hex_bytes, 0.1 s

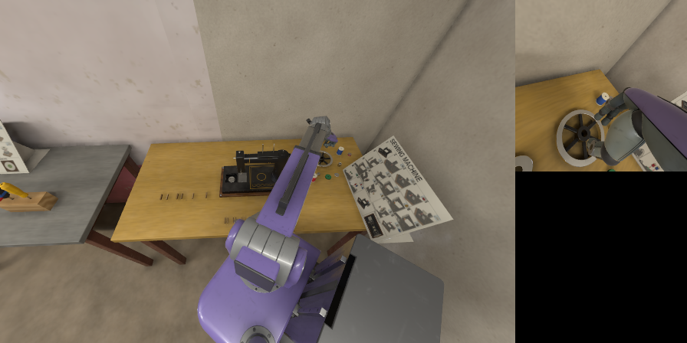R 364 743 736, -6 100 1, 90 5 43, 31, tips 15 24 122, 24 70 123, 6 70 123, -8 31 78, -18 32 70. Base. Head -55 53. Camera 1669, 0 80 60, 100 0 0

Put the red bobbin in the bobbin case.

79B9488407EE7EE782A9B800800800800800800800800800800800800800800800800800800800800
